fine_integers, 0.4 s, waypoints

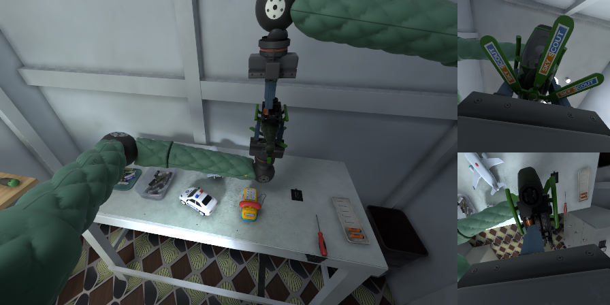R 637 -17 464, -2 -6 -100, 0 -100 6, 0. L 652 -30 398, 0 1 100, -1 100 -1, 57. Base. Head 9 39. Camera 150 13 684, 76 13 -64, 16 -99 0
63682,-1720,46436,30849,31,-339,0,65151,-2971,39794,-67,5,89,5684,0,0,0,1645,6808

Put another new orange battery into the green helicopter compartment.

62318,-9459,48540,30724,-3056,-250,2040,65041,-2870,39894,-53,-8,93,4720,2,1,-3,1649,6802
